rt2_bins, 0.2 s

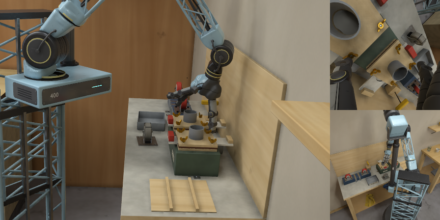R 494 376 170, -35 2 -94, -94 5 35, 152, tips 0 -92 176, 30 125 157, 0 91 178, -30 123 159. Camera 1332 -962 672, -57 77 -30, 79 61 6

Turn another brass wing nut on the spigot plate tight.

0 130 134 128 128 128 98 0 128 128 128 128 128 128 128 128 128 128 128 128
